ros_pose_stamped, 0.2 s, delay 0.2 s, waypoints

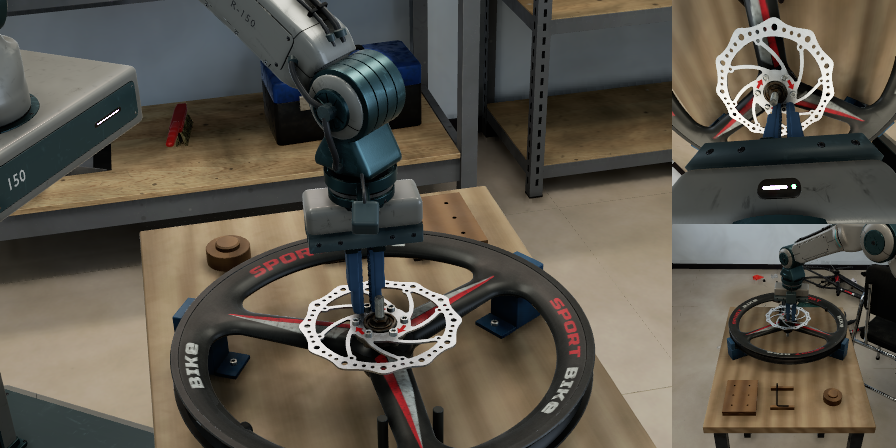R 699 -163 109, 1 1 -100, -85 -53 -1, 7. Camera 1099 -1018 745, -39 77 -50, 90 42 -5
pose: {position: {x: 0.6989, y: -0.1629, z: 0.1091}, orientation: {x: -0.875, y: 0.485, z: -0.001, w: 0.004}}
gripper: {position: 0.0070}

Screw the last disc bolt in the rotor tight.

pose: {position: {x: 0.6989, y: -0.1632, z: 0.1089}, orientation: {x: -0.967, y: 0.255, z: 0.000, w: 0.004}}
gripper: {position: 0.0160}
